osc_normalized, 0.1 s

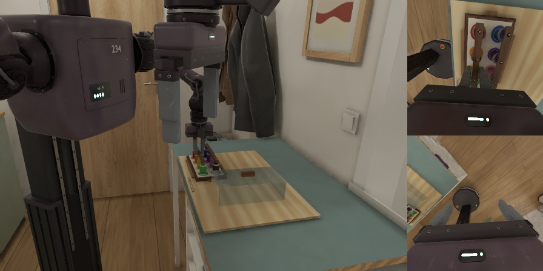R 466 -212 451, 0 0 -100, 0 -100 0, 110. L 169 468 92, 0 0 -100, 81 59 0, 18. Base. Camera 623 -545 559, -37 87 -34, 92 40 1

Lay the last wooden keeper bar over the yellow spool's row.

[0.000, 0.000, 0.000, 0.000, 0.000, 0.000, -1.00, 0.000, 0.000, 0.000, 0.000, 0.000, 0.000, 0.55, 0.000, 0.000, 0.000]
